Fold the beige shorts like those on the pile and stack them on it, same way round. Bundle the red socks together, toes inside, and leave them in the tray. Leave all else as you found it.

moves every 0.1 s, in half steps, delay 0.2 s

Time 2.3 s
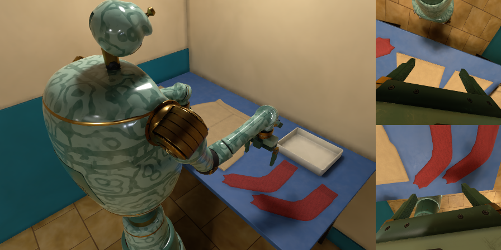C537 R570692443500600500573500431110e511659405 L489695495501600500427501569110e417651500

hold
R500498500e514506481
Re539514455
Re554516439
Re557510438
Re555502444
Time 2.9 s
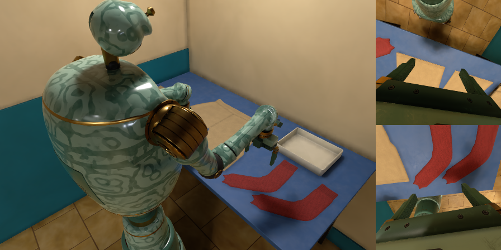C537 R571691443501600500572499431110e518661398 L489695495501600500427501569110e417651500

R498500499e553498449 L498498499
Re551494455
Re548490460
R498492501502500501500e533488473 L495494509
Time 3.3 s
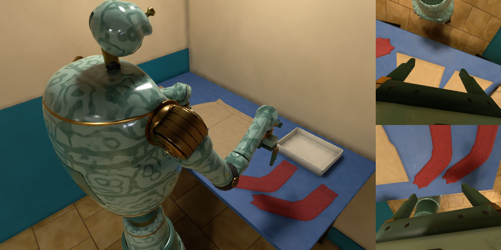C537 R570692443501600500573499431110e529661387 L488695495501600500427501569110e416651500

R494486505504500499500e519492487 L488486519502500499500
R493478508505500497500 L480478530503500497500
R490476512503500497500 L476474537503500497500
R490472512503500497500 L474470542503500497500
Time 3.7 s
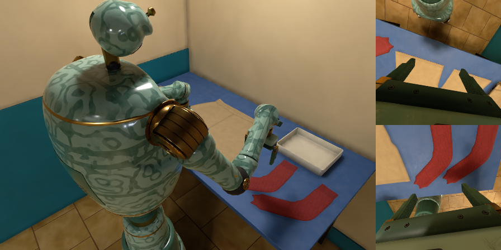C537 R570689443502600502572500431110e534659383 L486692498502600501428500569110e414650502

R490470512505500497500e515492498 L472468544503500497500
R490468514506500495500e518490497 L469466545503500497500
R489466515506500495500 L468464549505500497500
R486464517506500495500 L467460555505500497500
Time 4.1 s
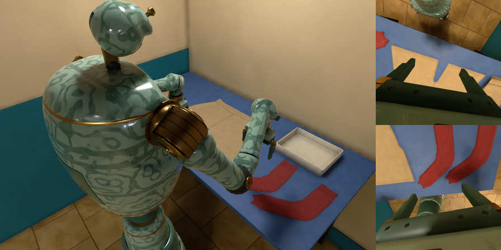C537 R568683446505600505572500431110e536657383 L481686507504600503428501569110e407645507

R486462517506500495500 L463460558506500495500e461476517
R486460517506500495500 L463458560506500495500e460476515
R486458517506500495500 L461458559506500495500e460474513
R486458517506500495500 L460454563506500495500e460470513
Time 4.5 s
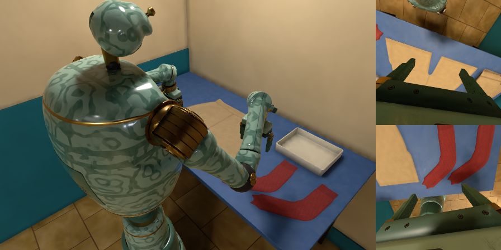C537 R565677449508599508572500431110e538656384 L474679518507600507428501569110e401641510

R486458519506500495500 L460454563506500495500
R486456519506500494500 L459454565506498495500
R486456519506500494500 L460454563506498495500
R486458519506498495500 L460454563506500495500
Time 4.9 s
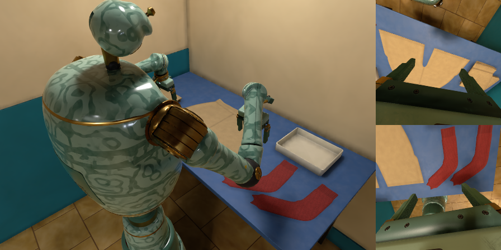C537 R562666454513598513572500431110e543651386 L465668533511599511427501569110e390633513

R486458519507498496500 L460454561506500495500e474476504
R486458517507500496500 L462456562506500495500
R486460517506500495500 L463458560505500497500
R486462517506500495500 L464460556505500497500
